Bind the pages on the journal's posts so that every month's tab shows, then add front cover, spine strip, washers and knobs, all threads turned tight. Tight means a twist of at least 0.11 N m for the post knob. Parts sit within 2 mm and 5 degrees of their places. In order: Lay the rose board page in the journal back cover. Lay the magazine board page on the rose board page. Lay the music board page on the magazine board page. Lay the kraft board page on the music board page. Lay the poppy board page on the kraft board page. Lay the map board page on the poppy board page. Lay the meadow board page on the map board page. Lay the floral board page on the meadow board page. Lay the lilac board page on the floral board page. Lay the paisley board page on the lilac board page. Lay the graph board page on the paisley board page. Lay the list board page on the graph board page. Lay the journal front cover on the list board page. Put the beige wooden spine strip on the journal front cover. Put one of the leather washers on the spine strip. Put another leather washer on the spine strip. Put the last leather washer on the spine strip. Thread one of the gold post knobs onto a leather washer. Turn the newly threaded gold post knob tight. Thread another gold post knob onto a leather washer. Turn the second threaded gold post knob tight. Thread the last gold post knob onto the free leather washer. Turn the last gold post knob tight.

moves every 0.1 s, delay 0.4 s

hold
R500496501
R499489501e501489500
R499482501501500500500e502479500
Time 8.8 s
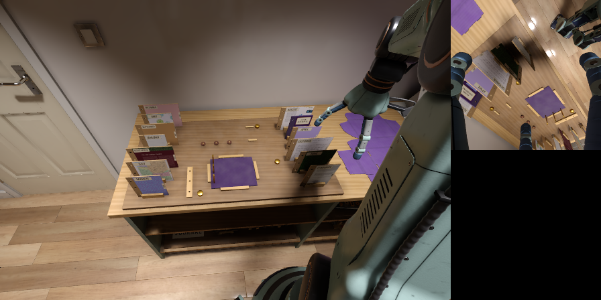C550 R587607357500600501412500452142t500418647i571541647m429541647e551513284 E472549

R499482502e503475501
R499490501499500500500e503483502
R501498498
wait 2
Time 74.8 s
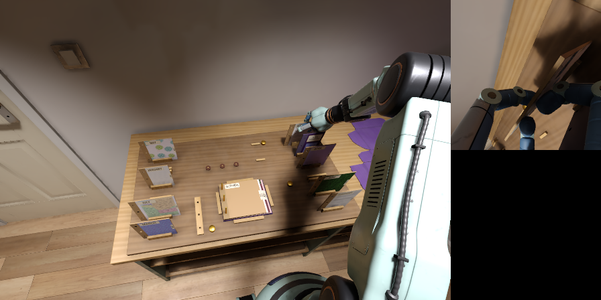C552 R586661412470579554498556417018t500509632i517512608m483512607e580553320 E491552

hold
R500502498
R499501498500500500500
R499497499506502501500
R499491500512504503500
R500485501516504503500
R501481501517505502500
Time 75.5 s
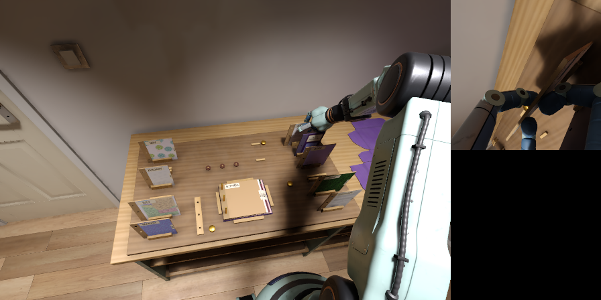C552 R586661413470578555498557418021t500512633i517514608m483514608e580553320 E491552

R500479501516506501500
R496478502512506498500
R482476503504507493500
R468474504496508489500
R458473503492508488500
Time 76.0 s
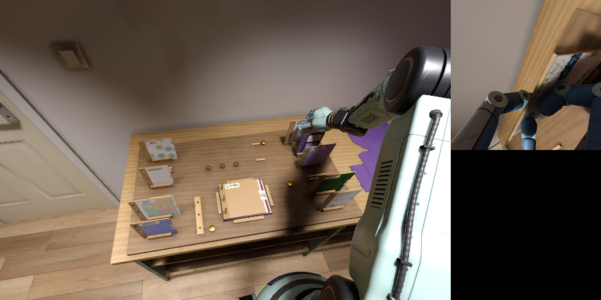C552 R586654414472561574490575435022t500516631i516513607m484513607e581549317 E491552

R453473501491506489500
R451475498489504489500
R451477496487503489500
R452484490486503490500
R454493482485503491500
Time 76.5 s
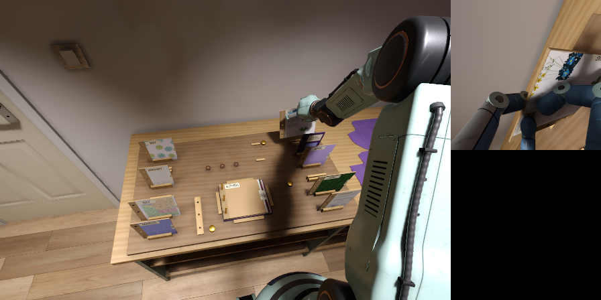C552 R572640416492563577494577436023t500517630i516513608m484513607e567537311 E491552

R459505474483504494500
R466515468482505498500
R471520465482504500500
R475523464481503501500
R478525464481503502500
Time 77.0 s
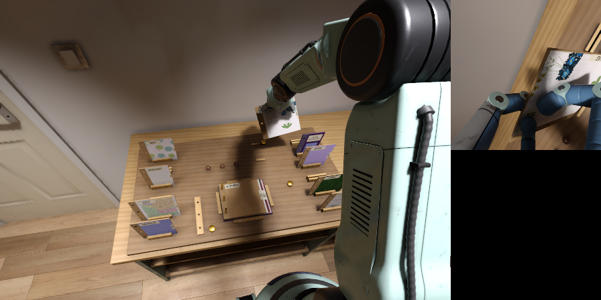C552 R546632409509580559502559419023t500517630i516513608m484513607e549529304 E491552

R479526464481503503500
R481525464481503504500
R483525465481502504500
R484525466481502504500
R484525467481502504500
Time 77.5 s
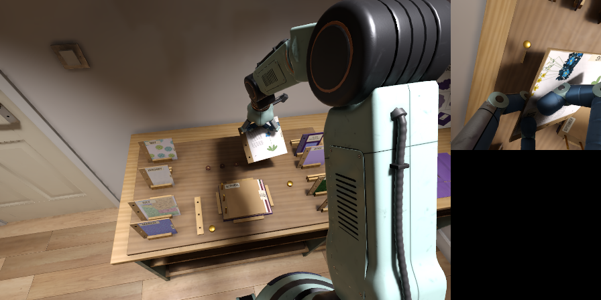C552 R532644389511595528495529404023t500517630i516513608m484513607e540530304 E491552

R485524468481502504500
R486525468481502504500
R487525470481502505500
R488524473481502505500
R490525476481502505500
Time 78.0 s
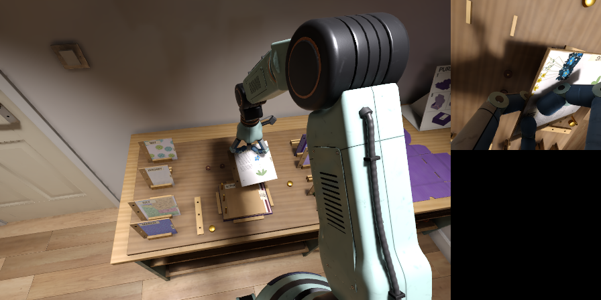C552 R522657369505600494491494401023t500517630i516513608m484513607e536536310 E491552

R492525481483502505500
R495524488488502503500
R498521495494501502500
R500513498497501501500
hold
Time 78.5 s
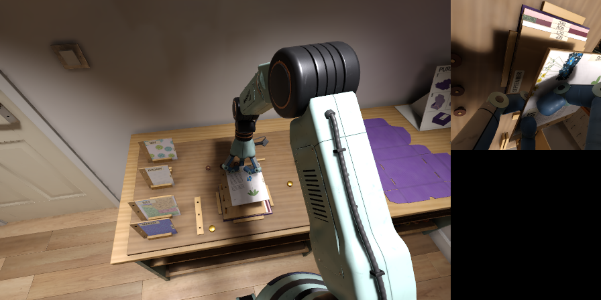C552 R515671353497592461489460409023t500517630i516513608m484513607e533548319 E491552

hold
hold
R500500500
R500502499501499500500
R500504499
R500505499500499500500
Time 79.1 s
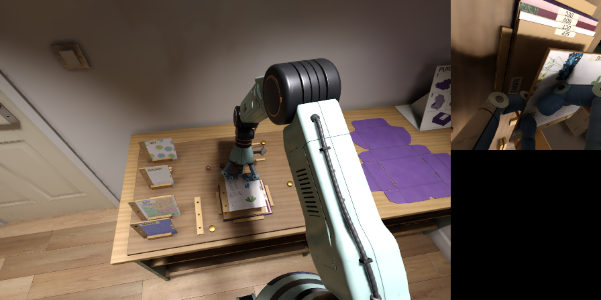C552 R514678351494588452489452413023t500517630i516513608m484513607e533558325 E491552

R500505500
R500505500
R501504500
R500502500
R499501501
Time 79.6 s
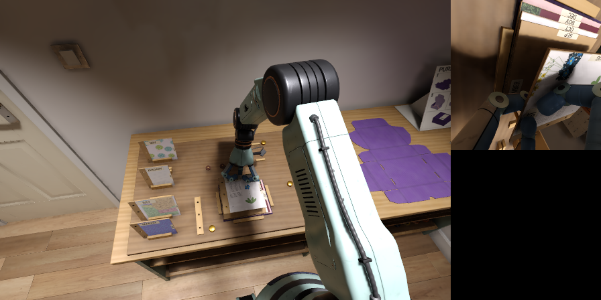C552 R514679350494588453490452413023t500517630i516513608m484513607e533558325 E491552

R499501500
R499501499
R500501499
R501501499
hold
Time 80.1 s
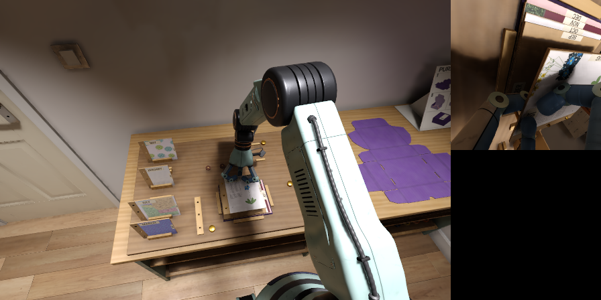C552 R514681351494588453490452413023t500517630i516513608m484513607e532560326 E491552

R501500501
R500501501
hold
R500503500
R500504500
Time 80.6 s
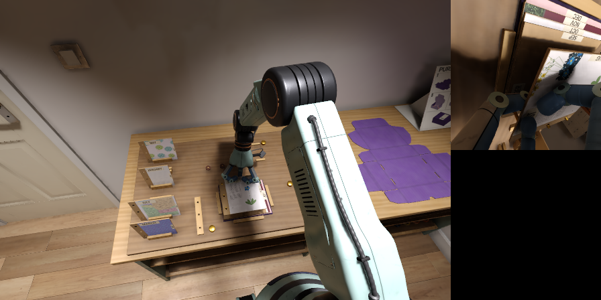C552 R514681350494588453490452413023t500517630i516513608m484513607e532560326 E491552

R500505500
R500505500
R500505500
R500505500
R500505500
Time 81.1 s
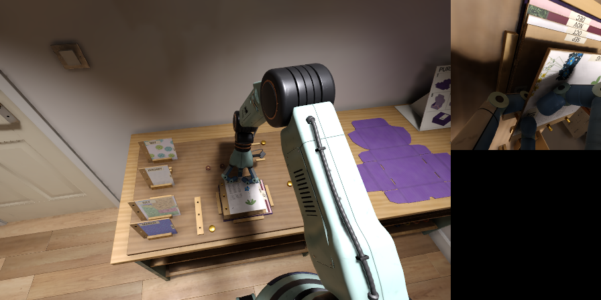C552 R514683350494588453490452413023t500517630i516513608m484513607e532561326 E491552

R500505500
hold
hold
hold
R498495512t500488514i500497501m500497501
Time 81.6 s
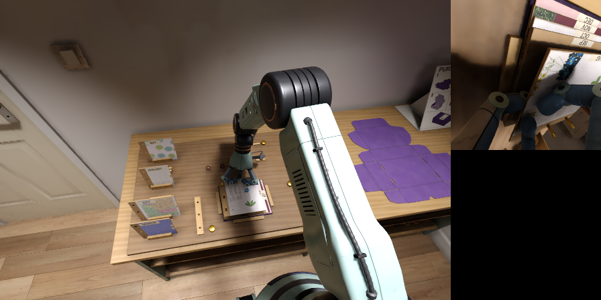C552 R514685350494588453490452413023t500517630i516513608m484513607e532563327 E491552

R496489523t500477520
R495484528502500500500t500476519i499496500m500496501
R493483523504500499500t500490507i500498500m500499500
R485484510509499498500t500498501
R476484498515499497500t500504498i500501500
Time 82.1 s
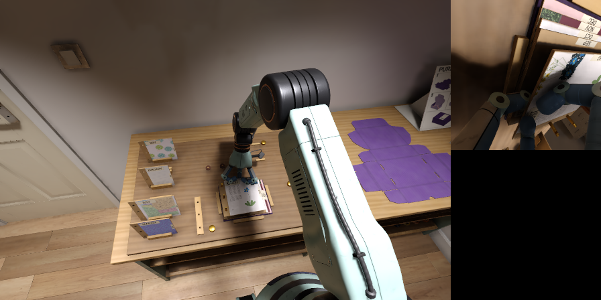C552 R513684354494588453490453413019t500513637i517511609m484511608e532564328 E491552

R469483489518499497500t500504498i500501500
R464482485519499497500
R460481482518499497500
R458480480518499498500
R459480478518499500500
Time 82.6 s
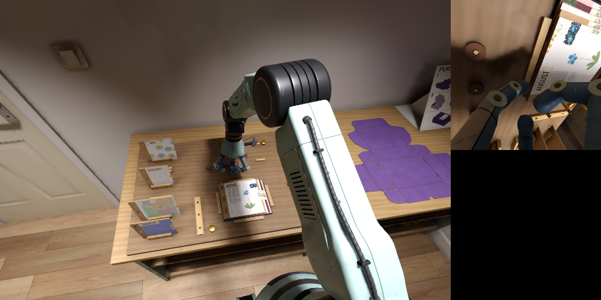C552 R505676360498595468489468406010t500498648i516509608m484509608e529558323 E491552

R458479476518498501500
R458479476518498502500
R458479475518497504500
R458478474516497505500
R460478474515497506500
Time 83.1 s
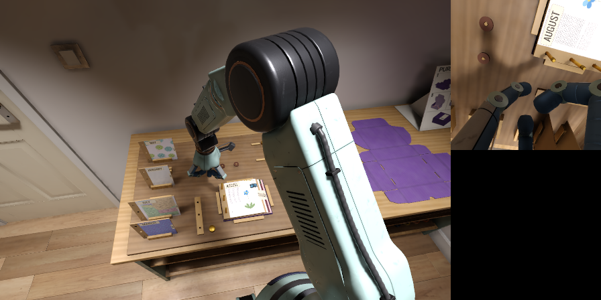C552 R484665350501600502491502400009t500500647i516510609m484509608e518539305 E491552

R462479475515496507500
R465481476514495507500
R468484475512495507500
R471488475511495508500
R477493477510495508500
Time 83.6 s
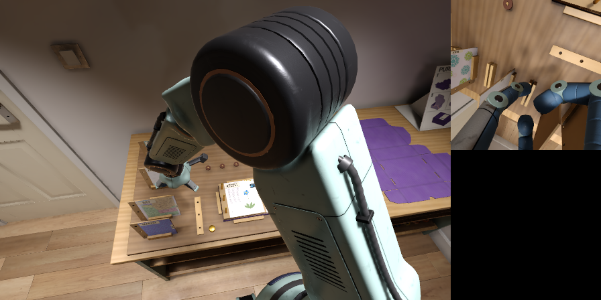C552 R461653337492594533495533406009t500500647i516510609m484509608e511528286 E491552

R482499479509494508500
R489508486506495506500
R495515494503498504500
R498511499
hold
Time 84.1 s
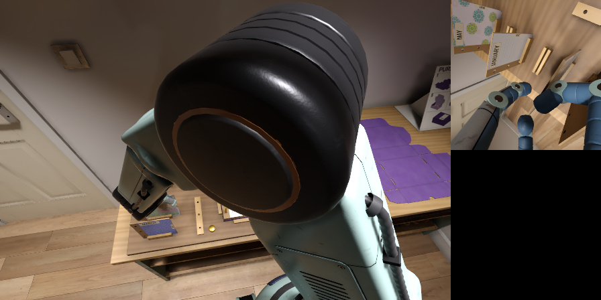C552 R445647325476583551498552414009t500500647i516510609m484509608e508524274 E491552

hold
hold
Rt500502498
Rt500489502
Rt500485503
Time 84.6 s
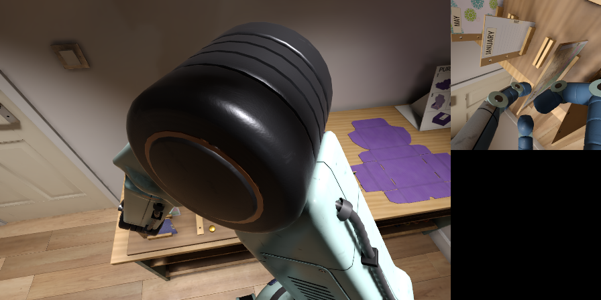C552 R443651322470579553498555417009t500500647i516510609m484509608e504527273 E491552

Rt500485503
Rt500485502
Rt500485501
Rt500488500
Rt500494499
Rt500500498
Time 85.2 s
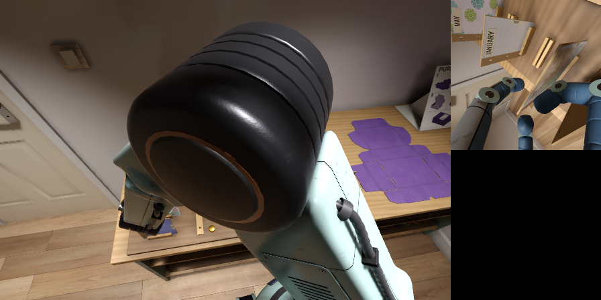C552 R443651322470579553498555417018t500487649i516510609m484509608e504527273 E491552

Rt500503498
Rt500504498
Rt500504497
R500502500t500504497
R500513503t500504497
R500524505t500504497
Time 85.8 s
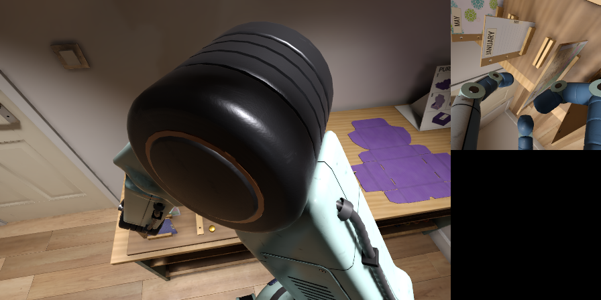C552 R443651322470579553498555417027t500473648i516510609m484509608e504527273 E491552

R500525505t500504497
R500519502t500504496
R501511500
hold
R500500500
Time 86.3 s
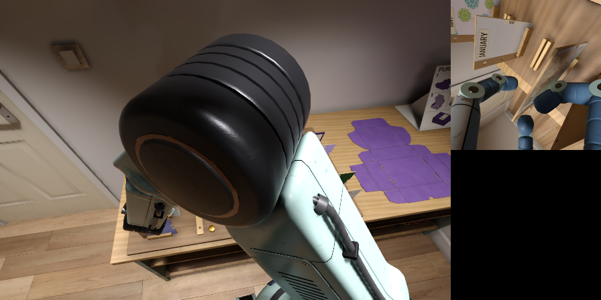C552 R443656323470579553498555417022t500480644i516510609m484509608e500530276 E491552

Rt500500501
Rt500510501
Rt500519494
Rt500524487
Rt500524483
Rt500519484
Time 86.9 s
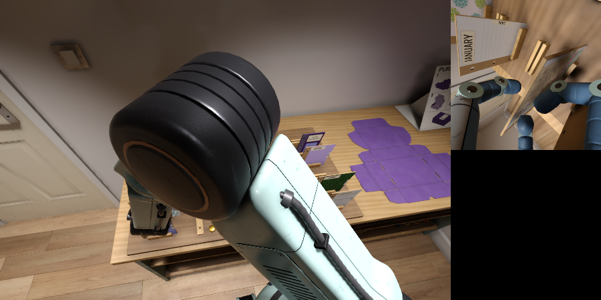C552 R443661324470579553498555417019t500484640i516510609m484509608e497533278 E491552

Rt500520480
Rt500520480
Rt500520480
Rt500520479
Rt500520479
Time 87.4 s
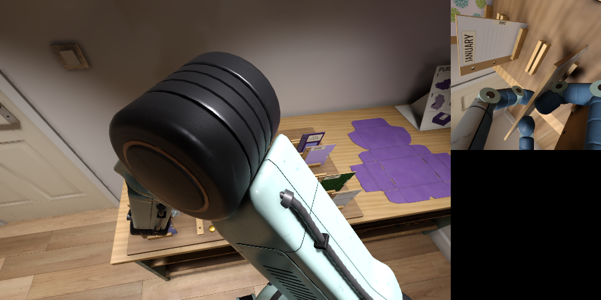C552 R443661324470579554498556417016t500508632i516511608m484511607e497533277 E491552

Ri500496500
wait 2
R500497499506501500500
R500491501513503501500
R500485501516504502500
R501482500517505503500
R501482501515505502500
R502483502510505500500
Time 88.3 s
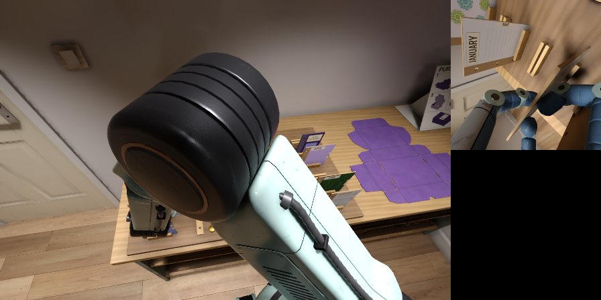C552 R443660324470576558497559420020t500512633i516513607m484513607e496534276 E491552

R503487505500505497500
R505492509490506494500
R509497513485506493500
R512500515483505493500
R516503516483504494500
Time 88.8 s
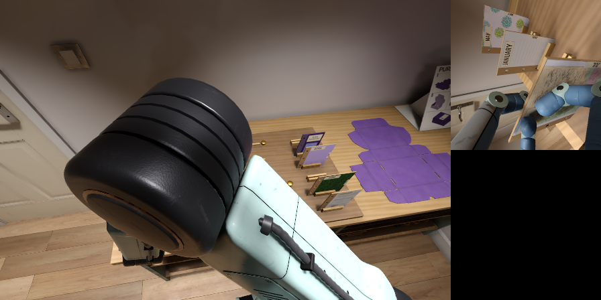C552 R444651326474557578488578439022t500517630i516512607m484512607e492535271 E491552

R519505518483504494500
R524507519482504494500
R527509518482504495500
R531511517483504496500
R534511515483504496500
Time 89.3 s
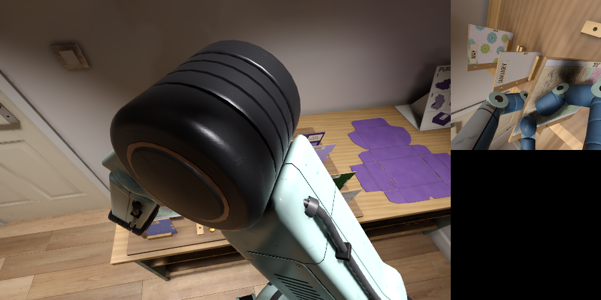C552 R450650332489577563490562422022t500517630i516512607m484512607e501530275 E491552

R537511514482504496500
R539512513482503496500
R540512511482502497500
R539511510481501499500
R540511509481500500500
